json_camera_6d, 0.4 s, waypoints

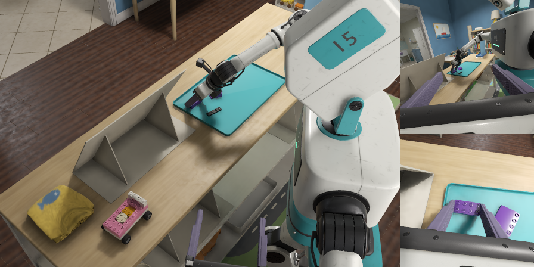R -23 -132 1597, -43 30 85, 66 -54 52, 63. L 68 195 909, 15 -67 73, 99 11 -10, 128. Base. Camera 1099, 0 -68 -73
{"right": {"position": [-0.023, -0.132, 1.597], "rotation": [-0.619, -0.785, -0.035, 0.660, -0.544, 0.519], "gripper": 0.063}, "left": {"position": [0.068, 0.195, 0.909], "rotation": [0.013, -0.733, -0.680, 0.989, 0.110, -0.100], "gripper": 0.128}, "base": [0.000, 0.000, 0.000]}

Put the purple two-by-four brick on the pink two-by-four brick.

{"right": {"position": [-0.013, -0.151, 1.572], "rotation": [-0.619, -0.785, -0.036, 0.660, -0.544, 0.518], "gripper": 0.053}, "left": {"position": [0.068, 0.195, 0.909], "rotation": [0.012, -0.733, -0.680, 0.989, 0.111, -0.102], "gripper": 0.128}, "base": [0.000, 0.000, 0.000]}
